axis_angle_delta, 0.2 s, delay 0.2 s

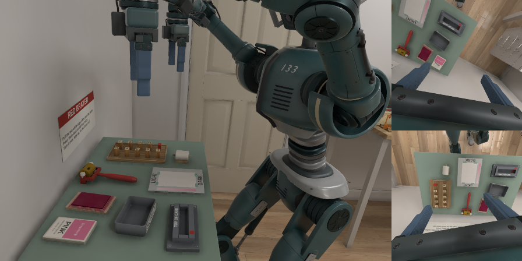R 381 -169 381, 0 0 -100, 0 100 0, 110. L 539 204 408, 0 0 -100, 0 100 0, 110. Base. Camera 597 719 520, -30 -88 -37, -95 29 7

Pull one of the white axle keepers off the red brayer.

right position: 0.0 0.1 0.0; rotation: -0.21 -0.98 0.01 0.1
left position: 0.0 0.1 0.0
base: 4.6 -3.3 5.0
